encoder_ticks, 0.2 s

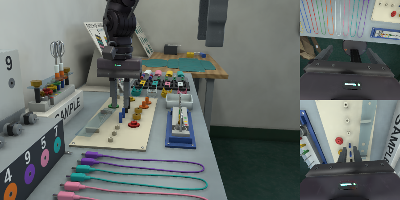R joints 89 22 -117 72 -63 7 52, 552 -149 864, 0 0 -100, 100 0 0, 20. L joints 154 18 -147 132 -33 29 -172, 366 131 1063, 0 0 -100, 0 -100 0, 110. Torso joints 786. Base. Camera 416 529 1082, 8 -95 -29, -100 -9 2
3061,2301,718,2870,1326,2127,2641,20,3796,2255,379,3549,1670,2379,87,110,786,0,0,2048

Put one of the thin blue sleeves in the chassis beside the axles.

3043,2293,715,2851,1339,2123,2634,20,3796,2255,379,3548,1670,2380,87,110,786,0,0,2048
